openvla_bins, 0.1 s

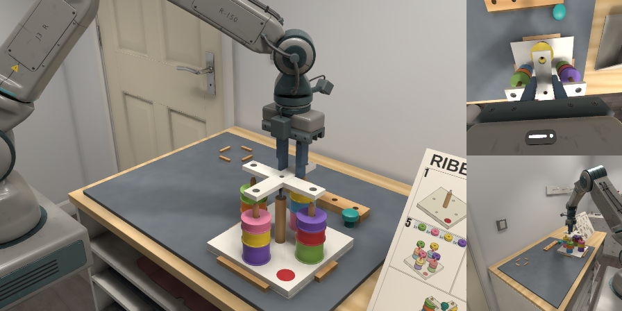R 112 25 899, 3 91 42, 71 27 -65, 31. Base. Camera 597, -3 -90 -43

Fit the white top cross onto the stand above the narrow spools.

128 130 129 128 128 128 49 128 128 128
